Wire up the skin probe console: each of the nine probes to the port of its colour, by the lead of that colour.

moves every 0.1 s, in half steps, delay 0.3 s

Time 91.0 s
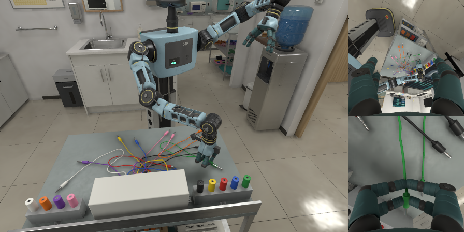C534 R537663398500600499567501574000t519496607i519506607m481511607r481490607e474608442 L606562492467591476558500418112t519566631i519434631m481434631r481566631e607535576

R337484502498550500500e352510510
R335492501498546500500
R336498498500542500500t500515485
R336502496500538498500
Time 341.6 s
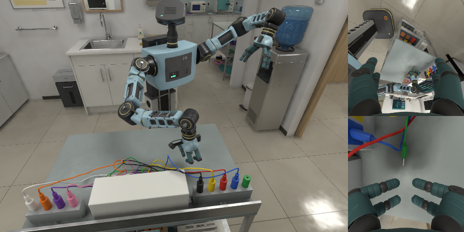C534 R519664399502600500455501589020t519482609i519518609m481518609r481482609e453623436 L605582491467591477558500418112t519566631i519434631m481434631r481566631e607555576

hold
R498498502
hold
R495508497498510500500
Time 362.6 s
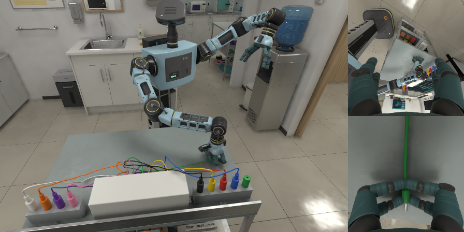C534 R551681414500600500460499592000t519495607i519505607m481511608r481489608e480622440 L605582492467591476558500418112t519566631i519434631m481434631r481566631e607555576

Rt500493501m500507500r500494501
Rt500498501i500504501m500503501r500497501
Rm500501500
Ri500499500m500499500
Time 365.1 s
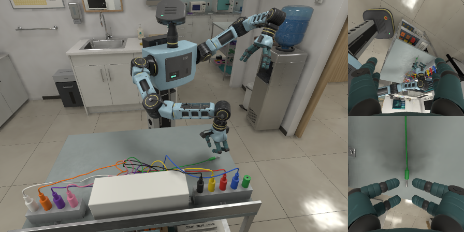C534 R550662413495600498461500592020t519482609i519518609m481518609r481482609e480613437 L605582492467591476558500418112t519566631i519434631m481434631r481566631e607555576

R494564501
R496544503
R498522502
hold
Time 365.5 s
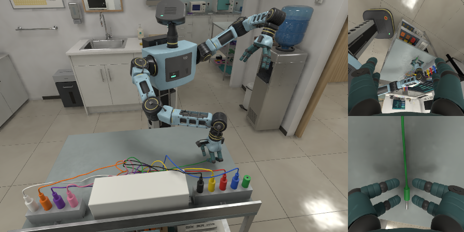C534 R545678412489599496464500593020t519482609i519518609m481518609r481482609e478619439 L605582491467591476558500418112t519566631i519434631m481434631r481566631e607555576

hold
hold
Rm500500501r500499501
hold
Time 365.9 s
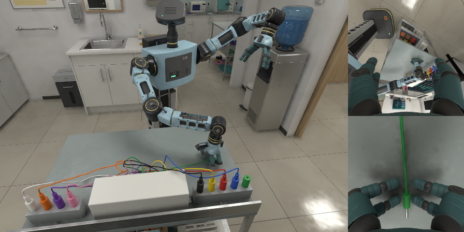C534 R545680412489599496464500593020t519482609i519518609m481518608r481483608e478620439 L605582492467591476558500418112t519566631i519434631m481434631r481566631e607555576

Rt500505500i500495500m500496501r500504501
hold
Rt500505500i500495500m500496501r500504501
Rt500505500i500495500m500496501r500504501
Rt500505500i500495500m500501501r500499501
Rt500505500i500495500
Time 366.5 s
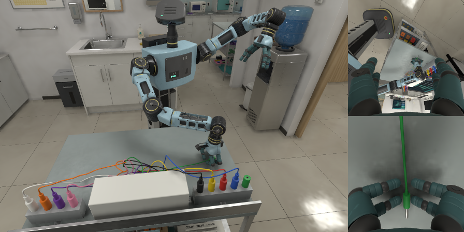C534 R545680412489599496464500593012t519486609i519514609m481515608r481486608e478620439 L605582492467591476558500418112t519566631i519434631m481434631r481566631e607555576

Rt500505500i500495500
Rt500505500i500495500
Rt500506499i500495500
Rt500506499i500494499
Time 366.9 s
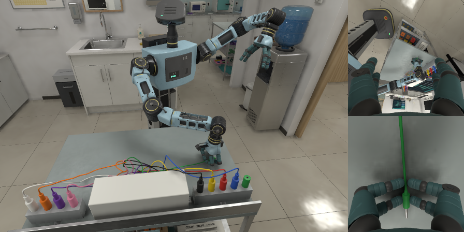C534 R545680412489599496464500593003t519491610i519510609m481514608r481487608e478620439 L605582492467591476558500418112t519566631i519434631m481434631r481566631e607555576

Rt500502498i500498498m500500501r500500501
Rt500509492i500487490m500489494r500511494
Rt500515485i500479478m500480484r500520484
Rt500518479i500475469m500476475r500524475
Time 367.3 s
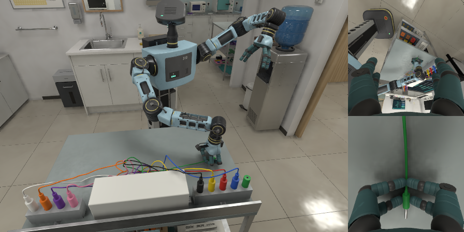C534 R545680412489599496464500593000t519494611i519508611m481514608r481487608e478620439 L605582492467591476558500418112t519566631i519434631m481434631r481566631e607555576

Rt500518480i500476470m500477476r500523476
Rt500517482i500476472m500478477
R498496500r500522477
R498486500
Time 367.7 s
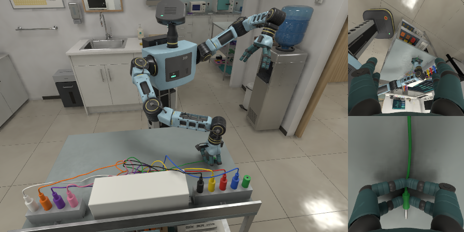C534 R545680412489599496464500593000t519495609i519506609m481511607r481489607e478620439 L605582492467591476558500418112t519566631i519434631m481434631r481566631e607555576

R498470500
R496450503
R496440503
R496440503
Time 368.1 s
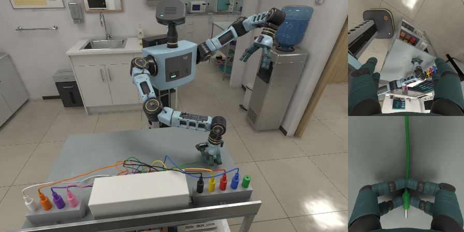C534 R545679412489599496464500593000t519496609i519506609m481511607r481489607e478620439 L605582491467591477558500418112t519566631i519434631m481434631r481566631e607555576

R498456500
R498474500
hold
hold
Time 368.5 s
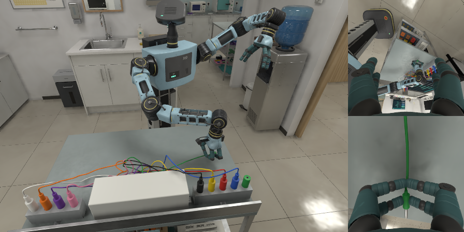C534 R545669412489599495464500593000t519496609i519506609m481511607r481489607e477617437 L605582492467591476558500418112t519566631i519434631m481434631r481566631e607555576

hold
R498478502496496499500
R500454498491488495500
R504418485482472486500
R512396470471454480500
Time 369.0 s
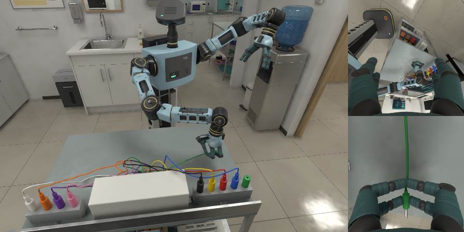C534 R545668412489599496464500593000t519496609i519506609m481511607r481489607e478616437 L605582492467591477558500418112t519566631i519434631m481434631r481566631e607555576

R522382455459442477500
R529384446445438481500
R534392441434442491500
R538402440427448498500
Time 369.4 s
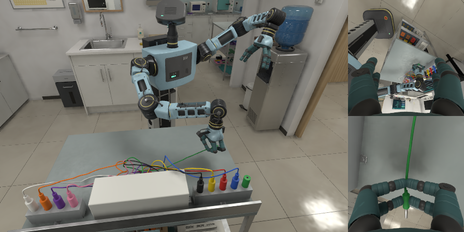C534 R546657409497599486452511587000t519495609i519506609m481511607r481489607e474613435 L605582492467591476558500418112t519566631i519434631m481434631r481566631e607555576

R542410442422456509500
R542418442419462515500
R544426441418468523500
R546434439417472528500
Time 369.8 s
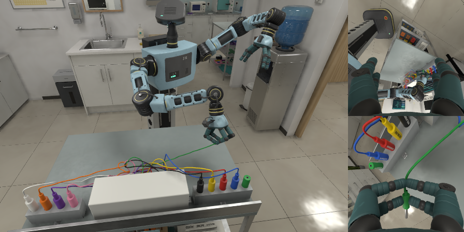C534 R552638399514588454428541556000t519495609i519506609m481511607r481489607e470605432 L605582491467591477558500418112t519566631i519434631m481434631r481566631e607555576

R548440439418478536500
R548444437419484541500
R550452435422490547500
R549458433424496551500
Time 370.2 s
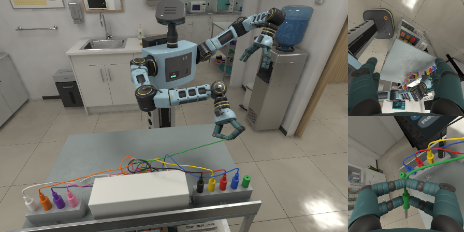C534 R560625388518561422414548518000t519496609i519506609m481511607r481489607e474600432 L605582492467591477558500418112t519566631i519434631m481434631r481566631e607555576

R545472433431500554500
R538486436440502551500
R525502448461502536500
R513512460478500519500
